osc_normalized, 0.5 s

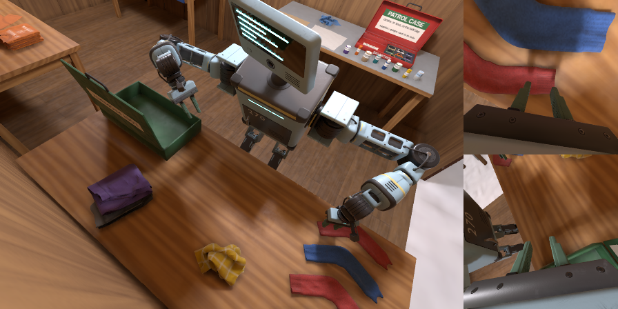R 328 -251 265, -1 58 -82, 94 -26 -19, 35. L 298 479 48, 0 0 -100, 41 -91 0, 39. Base. Camera 846 219 941, -53 -26 -81, -57 81 11

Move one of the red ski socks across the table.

[0.000, 0.000, 0.000, 0.000, 0.000, 0.000, 0.36, -0.001, 0.001, -0.137, 0.000, 0.000, 0.000, 0.29, 0.000, 0.000, 0.000]
